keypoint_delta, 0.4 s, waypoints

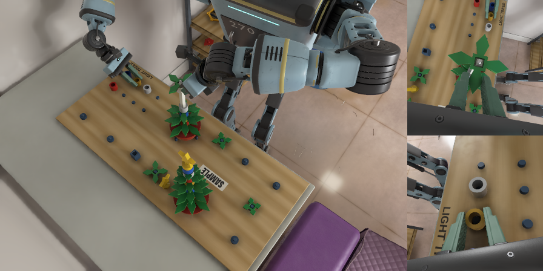R -267 975 816, 63 72 -29, -43 1 -90, 27. L -45 721 577, -41 85 34, 65 1 76, 20. Base. Camera 1007, 0 86 50, 100 1 0

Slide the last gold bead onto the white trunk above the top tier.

R501480499495500490505500511 L500570500492500490507500507 B500500500
